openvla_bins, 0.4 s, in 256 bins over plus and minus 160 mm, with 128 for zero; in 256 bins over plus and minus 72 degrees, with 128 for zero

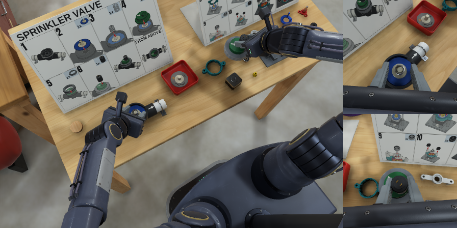R 235 -243 972, -40 -23 89, 79 -58 20, 27. L -113 -5 913, 22 -29 93, 93 34 -11, 42. Base. Camera 936, 0 -33 -94

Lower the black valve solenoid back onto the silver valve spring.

114 131 109 128 127 125 0 126 125 107 128 128 126 98 128 128 128
